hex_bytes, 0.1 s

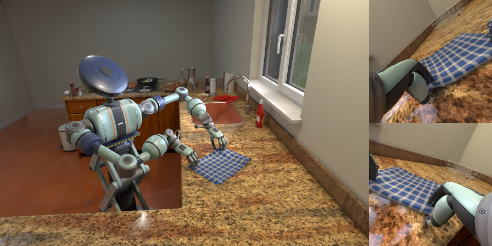R 28 747 1156, 36 93 6, 66 -21 -73, 35, tips 15 22 124, 21 72 125, 4 72 125, -12 72 121. L 191 742 1301, 12 98 -14, -65 18 74, 35, tips 15 -22 124, 21 -72 125, 4 -72 125, -12 -72 121. Camera 771, -1 39 92, 100 3 0

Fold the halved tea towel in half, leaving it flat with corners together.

8127BF7D58008008009FB7FD7F48028008008008008008008008008008028437D1800800800A05800800800800800800800800800800800800
